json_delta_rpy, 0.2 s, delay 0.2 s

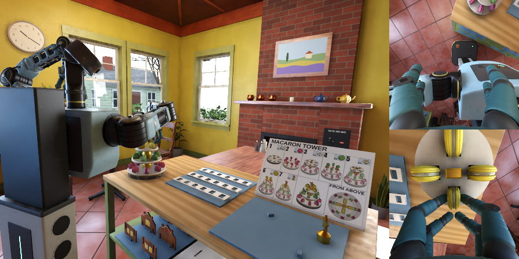R 569 -19 183, 0 0 -100, 22 98 0, 19, tips 19 -18 131, 19 17 131, -19 8 128, -19 -9 128. L 179 183 453, 0 0 -100, 0 -100 0, 112, tips 19 66 131, 19 -66 131, -19 -66 131, -19 66 131. Base. Camera -514 -678 451, 93 34 -14, 35 -94 3

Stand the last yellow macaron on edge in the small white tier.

{"right": {"position": {"x": -1.1, "y": -1.6, "z": 18.4}, "grip": 0.30, "thumb": {"thumb_x": 0.0, "thumb_y": -2.7, "thumb_z": 0.1}, "index": {"index_x": 0.0, "index_y": 2.2, "index_z": 0.1}, "middle": {"middle_x": 0.0, "middle_y": 7.7, "middle_z": 1.6}, "ring": {"ring_x": 0.0, "ring_y": -7.0, "ring_z": 1.6}}}
